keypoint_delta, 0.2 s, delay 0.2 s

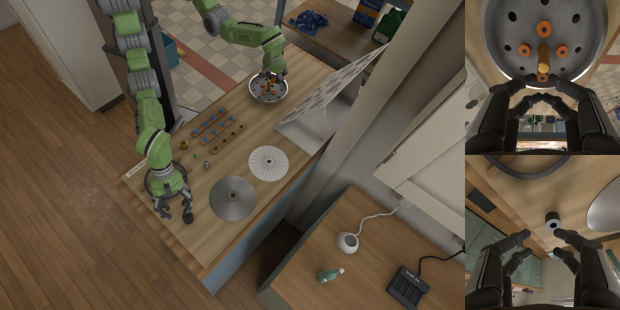R -161 855 289, 13 91 -40, 95 0 31, 36, tips 18 -26 146, 18 26 147, -18 26 147, -18 -26 147. L 204 885 893, 23 94 26, -73 -1 68, 16, tips 19 16 146, 18 -16 146, -18 -6 146, -18 6 146. Base. Camera 1835, 2 87 49, 100 -2 0

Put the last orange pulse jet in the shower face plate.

R500500500504500501496500498t500500500i500500500m500500500r500500500 L499526500512501489490500510t500496499i500505499m500505498r500497499 B500500500
